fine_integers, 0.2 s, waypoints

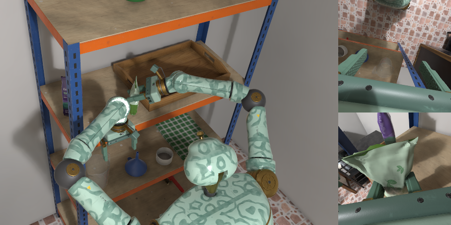R 661 -18 113, 48 76 -44, 84 -54 -2, 36. L 497 114 15, -14 0 -99, 0 100 0, 110. Camera -323 598 1157, 55 -46 -69, -55 -83 12
66124,-1822,11281,-20195,-10891,-12528,3636,49745,11441,1484,25,-30052,6,11000

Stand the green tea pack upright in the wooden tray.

67242,-3761,14281,-20150,-10910,-12602,3575,49756,11452,1440,20,-30155,59,11000
